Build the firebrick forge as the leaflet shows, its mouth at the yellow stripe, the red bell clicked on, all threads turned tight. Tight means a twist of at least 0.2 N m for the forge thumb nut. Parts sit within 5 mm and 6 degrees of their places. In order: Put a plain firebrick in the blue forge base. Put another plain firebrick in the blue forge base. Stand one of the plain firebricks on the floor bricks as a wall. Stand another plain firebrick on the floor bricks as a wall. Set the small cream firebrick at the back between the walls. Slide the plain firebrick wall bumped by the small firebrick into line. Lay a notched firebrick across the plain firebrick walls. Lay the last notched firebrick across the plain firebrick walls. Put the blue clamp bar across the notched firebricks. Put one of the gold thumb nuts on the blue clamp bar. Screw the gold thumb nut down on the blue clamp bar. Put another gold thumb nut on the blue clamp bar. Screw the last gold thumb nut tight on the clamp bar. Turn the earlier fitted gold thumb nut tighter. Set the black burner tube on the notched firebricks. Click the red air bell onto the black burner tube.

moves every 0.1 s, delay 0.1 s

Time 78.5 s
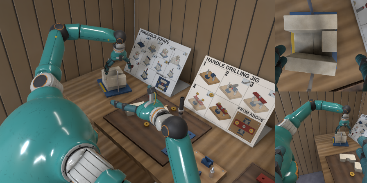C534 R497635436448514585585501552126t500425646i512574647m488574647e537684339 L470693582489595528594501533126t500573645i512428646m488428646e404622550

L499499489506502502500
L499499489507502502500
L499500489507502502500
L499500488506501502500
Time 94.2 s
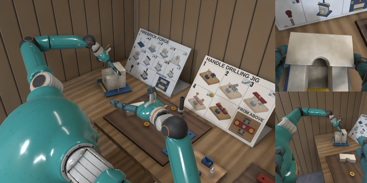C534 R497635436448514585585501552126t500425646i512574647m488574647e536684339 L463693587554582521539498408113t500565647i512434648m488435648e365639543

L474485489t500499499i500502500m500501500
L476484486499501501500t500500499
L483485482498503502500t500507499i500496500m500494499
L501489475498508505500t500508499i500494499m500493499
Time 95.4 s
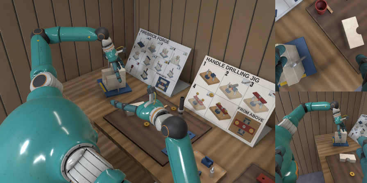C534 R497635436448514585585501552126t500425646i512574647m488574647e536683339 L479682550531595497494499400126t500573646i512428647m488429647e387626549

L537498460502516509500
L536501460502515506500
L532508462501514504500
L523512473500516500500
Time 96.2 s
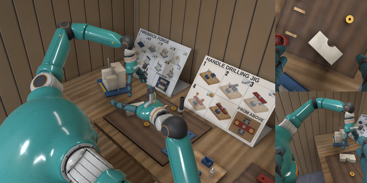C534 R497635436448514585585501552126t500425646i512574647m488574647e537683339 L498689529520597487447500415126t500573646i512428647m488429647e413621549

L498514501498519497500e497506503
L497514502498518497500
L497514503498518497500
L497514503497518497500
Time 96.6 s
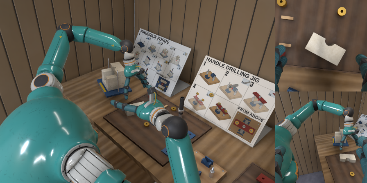C534 R497635436448514585585501552126t500425646i512574647m488574647e537684339 L497695529520595478426500433126t500573646i512428647m488429647e413624550

L497515503497518498500
L497516502497518498500
L498517501497517498500
L499517500498515499500
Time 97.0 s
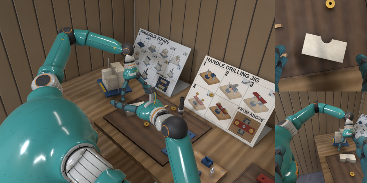C534 R497635436448514585585501552126t500425646i512574647m488574647e537683339 L495702530516594469411500455126t500573646i512428647m488429647e414629552

L499517499498512499500
L500515498499507499500
L501513498499503500500
L501508498500501500500
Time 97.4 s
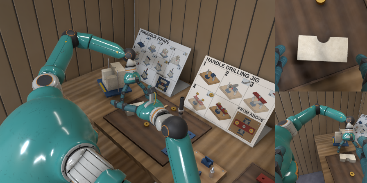C534 R497635436448514585585501552126t500425646i512574647m488574647e537683339 L495708529513593465406500466126t500573646i512428647m488429647e417632553

hold
hold
hold
L499505498e501497499
L498511495500499500500
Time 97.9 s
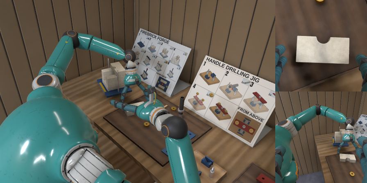C534 R497635436448514585585501552126t500425646i512574647m488574647e537684339 L495709529513593465406500466126t500573646i512428647m488429647e417632553

L499516493
L500518494t500496500i500504500m500504500
L501515496t500488500i500512500m500511500
L501511497t500488500m500511500
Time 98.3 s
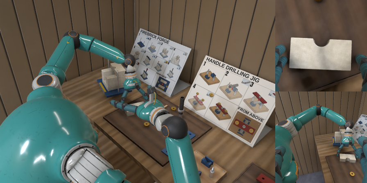C534 R497635436448514585585501552126t500425646i512574647m488574647e537684339 L495716526513593465406500466123t500571646i512430647m488431647e419634553

L500506498t500494502i500504501m500504501
Lt500484503i500511503m500511503
Lt500471503i500522504m500522504
L500501500t500468501i500526503m500526503
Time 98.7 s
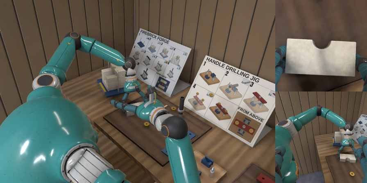C534 R497635436448514585585501552126t500425646i512574647m488574647e537683339 L495718526513593465406501466109t500563647i512436647m488436647e419635553

Lt500467500i500528502m500529502
Li500529502
hold
Li500528502
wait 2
L500492500
L498483501500499501500
L491475506500495500500
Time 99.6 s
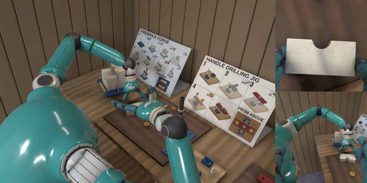C534 R497635436448514585585501552126t500425646i512574647m488574647e537684339 L495716526513593465406500465108t500562647i512437647m488437648e418634553

L481472512500490500500
L471473518499485500500
L465477521499482500500
L463479522500481500500
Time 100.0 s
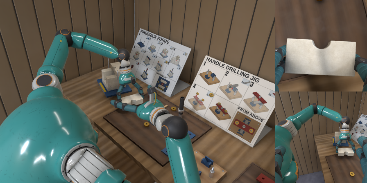C534 R497635436448514585585501552126t500425646i512574647m488574647e537684339 L486705531519593468414500450107t500562647i512437647m488437648e400630553

L464479522500481500500
L464479522500481500500
L463479522500482501500
L464480523499482501500
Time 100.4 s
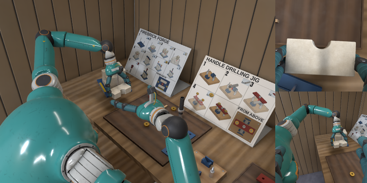C534 R497635436448514585585501552126t500425646i512574647m488574647e537684339 L470696541528593475432501427107t500562647i512437647m488437648e378632548

L464481523499481500500
L465482524500481500500e462512483
L466484524500481500500e468514484
L469488527500481500500
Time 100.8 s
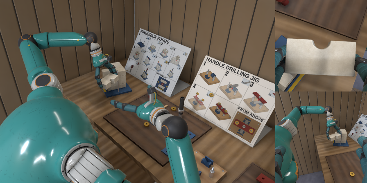C534 R497635436448514585585501552126t500425646i512574647m488574647e536684339 L455688551534592483455500411107t500562647i512437647m488437648e361637540

L472493529500481501500
L481497528500481501500
L491498526500482500500
L499498523500481500500
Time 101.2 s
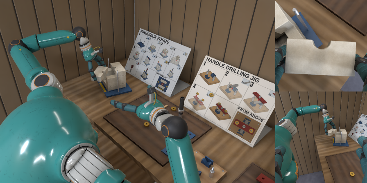C534 R497635436448514585585501552126t500425646i512574647m488574647e536684339 L445685563537593493482500402107t500562647i512437647m488437648e356638536

L504498521500481500500
L507498520500481500500
L508499519500481500500
L510500518501482500500e510499507
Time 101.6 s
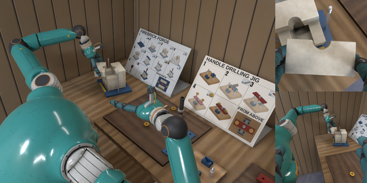C534 R497635436448514585585501552126t500425646i512574647m488574647e536683339 L446685573537593504511499401107t500562647i512437647m488437648e359636538

L510501518501483500500
L510504516500485500500
L509508513500488500500
L507511508500493500500
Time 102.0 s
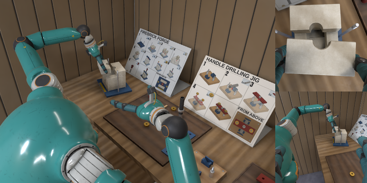C534 R497635436448514585585501552126t500425646i512574647m488574647e537683339 L451686581535593513535500406107t500562647i512437647m488437648e364635541

L505511504500497500500
L502507502
hold
hold
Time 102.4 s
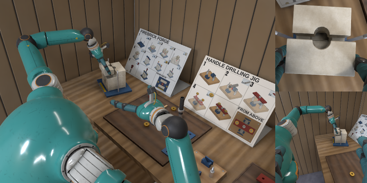C534 R497635436448514585585501552126t500425646i512574647m488574647e537683339 L452690583534593514539500408107t500562647i512437647m488437648e365635542

hold
L504501501500499501500
L508503503500498502500
L507506503500498501500
L503508502
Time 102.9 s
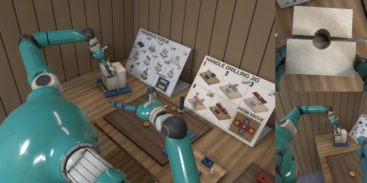C534 R497635436448514585585501552126t500425646i512574647m488574647e537684339 L454691583533593515540501409107t500562647i512437647m488437648e368634544

L501507501
L501506500500500500500t500475501i500521502m500522502
L500504500t500492501i500507501m500507501
L500502500t500501500i500499500m500499500
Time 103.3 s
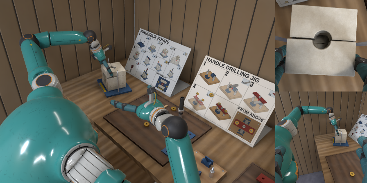C534 R497635436448514585585501552126t500425646i512574647m488574647e537684339 L455694584532593515541500409108t500562647i512437647m488437648e368634544

Lt500502500i500498500m500498500
Lt500503500i500497500m500497500
Li500497501m500497501
hold
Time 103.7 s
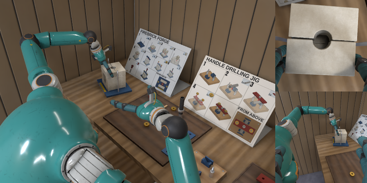C534 R497635436448514585585501552126t500425646i512574647m488574647e537684339 L455694584533593515541500409117t500566646i512432648m488432648e368634544

Lt500503500i500499500m500499500
hold
Lt500503500i500500499m500500499
Li500499499m500499499
Lt500501499
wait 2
L497493498
L493485496
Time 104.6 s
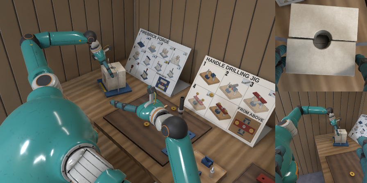C534 R497635436448514585585501552126t500425646i512574647m488574647e537684339 L454693584533593515541500409121t500570645i512431647m488431647e368634544

L492479490500501501500
L494477483499503501500t500495500i500504500m500504500
L502481471499507501500t500487500i500512500m500512500
L510487460499510502500
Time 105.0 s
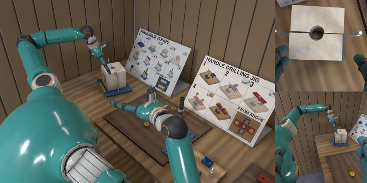C534 R497635436448514585585501552126t500425646i512574647m488574647e537684339 L453684576532594513536500407112t500565645i512436647m488436647e364634542

L515491454499511503500t500491500i500511500m500511500
L518493453499512503500t500495500i500511500m500511500
L522496453499513503500t500496500i500512500m500511500
L525499455499513503500t500495500i500511500m500511500
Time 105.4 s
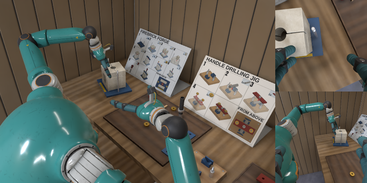C534 R497635436448514585585501552126t500425646i512574647m488574647e537684339 L460681556530595507519501402088t500555646i512450647m488450647e369632544

L529502457499513502500t500493500i500511500m500511500
L532505459500512502500t500492500i500512500m500512500
L534508460500512503500t500491500i500512500m500512500e542488511
L535509462500512503500t500491500i500511500m500511500
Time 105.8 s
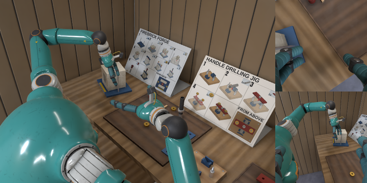C534 R497635436448514585585501552126t500425646i512574647m488574647e537683339 L474684537527596501501501400066t500547646i512463647m488463647e385628549

L537509464500512502500t500491500i500505500m500505500
L536512464499512502500t500490500i500504500m500505500
L537511464500512502500i500501500m500501500
L537510464500512502500t500493499i500508499m500508499
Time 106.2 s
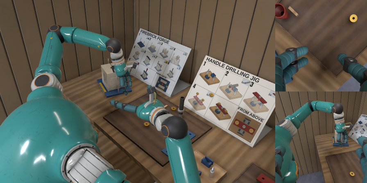C534 R497635436448514585585501552126t500425646i512574647m488574647e537683339 L489688522523597497483501402049t500536646i512469647m488469647e407625551

L537510463500512502500t500497500i500501500m500501500e553495493
L536510463500513502500t500494499i500504499m500505499e553494488
L536510464501512502500t500497500i500498500m500498500
L536510464501512502500
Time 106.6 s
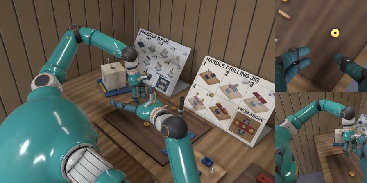C534 R497635436448514585585501552126t500425646i512574647m488574647e536683339 L505692506518598494465500406040t500531645i512473646m488473646e431623546

L536510464501512501500
L536511464501512501500
L536511463501512502500e548507471
L536510463501512502500e545507468
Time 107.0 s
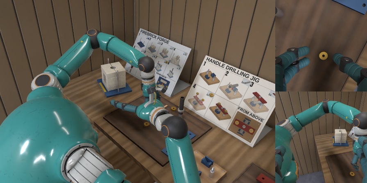C534 R497635436448514585585501552126t500425646i512574647m488574647e537683339 L521697490513599492448500414042t500530645i512471646m488471646e453626536

L536510463501512501500e541510467
L536510464501512501500e539511464
L533512466501511502500
L531511468501510501500
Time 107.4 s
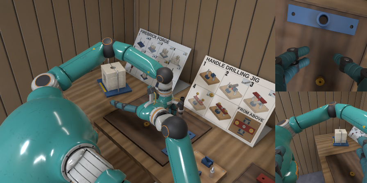C534 R497635436448514584585501552126t500425646i512574647m488574647e537684340 L537702475508599492434499425042t500530645i512471646m488471646e470631520

L525514474501508500500
L519518481501506500500
L511516490
L504513496
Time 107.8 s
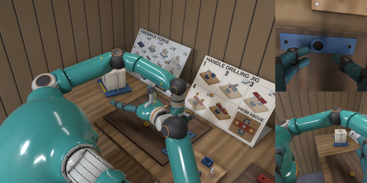C534 R497635436448514585585501552126t500425646i512574647m488574647e537683339 L545708466507599493427500432042t500530645i512471646m488471646e479638509

L501507499
hold
L500500500
L500500500500501500500
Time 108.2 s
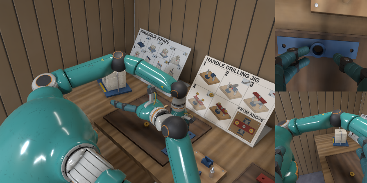C534 R497635436448514585585501552126t500425646i512574647m488574647e537684340 L546710466507599493427500431042t500530645i512471646m488471646e479639509

hold
hold
L502504501
L504509501500501500500
